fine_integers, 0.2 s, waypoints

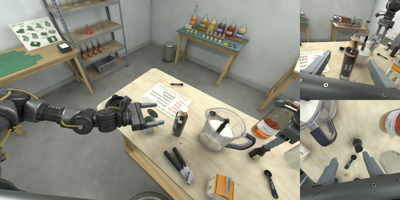R 393 -475 197, -1 1 -100, 62 -78 -2, 58. L 459 2 232, 36 -92 -18, -93 -37 0, 87. Base. Head 5 49. Camera 128 6 693, 66 6 -75, 9 -100 0
39273,-47492,19709,-29512,-10353,95,5804,45859,186,23226,16356,-11097,13633,8651,0,0,0,860,8489

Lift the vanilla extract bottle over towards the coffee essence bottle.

40022,-49499,16906,-29629,-10300,101,5804,45886,271,23230,16349,-11086,13632,8651,-4,0,0,861,8487
